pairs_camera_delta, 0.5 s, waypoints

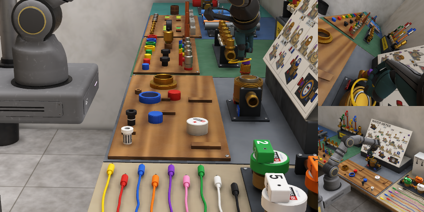R 210 -113 1323, -1 95 32, 39 -29 87, 0, tips 15 31 90, 17 43 92, 5 36 56. Base. Camera 1264, 0 -95 -32

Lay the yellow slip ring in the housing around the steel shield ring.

position x=+28 y=+30 z=-3 rotation rx=+0.0 ry=+8.7 rz=+2.5 grip=+1 thumb thumb_x=+1 thumb_y=+2 thumb_z=-1 index index_x=+0 index_y=-3 index_z=-1 middle middle_x=+0 middle_y=+0 middle_z=+0
